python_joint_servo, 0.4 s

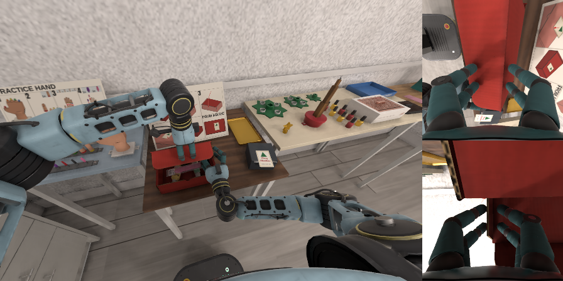R joints 24 41 -75 121 -58 -77 4, 487 -115 133, 100 -4 2, 4 100 2, 15, tips 19 -17 130, 19 14 131, -19 16 131, -19 -16 131. L joints 97 13 -89 89 89 -90 -105, 474 -20 200, 14 0 -99, 99 -2 14, 51, tips 19 33 131, 19 -33 131, -19 -33 131, -19 33 131. Torso joints 684. Base. Head -15 46. Camera 131 -21 586, 67 -18 -72, -26 -97 0
right.servo_j([0.418, 0.708, -1.305, 2.105, -1.020, -1.338, 0.077])
right.gripper.move(0.015)
right.move_thumb(0.019, -0.017, 0.130)
right.move_index(0.019, 0.014, 0.131)
right.move_middle(-0.019, 0.016, 0.131)
right.move_ring(-0.019, -0.016, 0.131)
left.servo_j([1.688, 0.224, -1.561, 1.553, 1.545, -1.572, -1.832])
left.gripper.move(0.051)
left.move_thumb(0.019, 0.033, 0.131)
left.move_index(0.019, -0.033, 0.131)
left.move_middle(-0.019, -0.033, 0.131)
left.move_ring(-0.019, 0.033, 0.131)
torso.move(0.684)
base.move(0.000, 0.000, 0.000)
head.move(-0.258, 0.798)

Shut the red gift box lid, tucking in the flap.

right.servo_j([0.329, 0.858, -1.332, 2.267, -1.051, -1.372, 0.109])
right.gripper.move(0.018)
right.move_thumb(0.019, -0.017, 0.131)
right.move_index(0.019, 0.016, 0.131)
right.move_middle(-0.019, 0.017, 0.131)
right.move_ring(-0.019, -0.017, 0.131)
left.servo_j([1.689, 0.221, -1.559, 1.550, 1.546, -1.575, -1.833])
left.gripper.move(0.050)
left.move_index(0.019, -0.033, 0.132)
left.move_middle(-0.019, -0.031, 0.131)
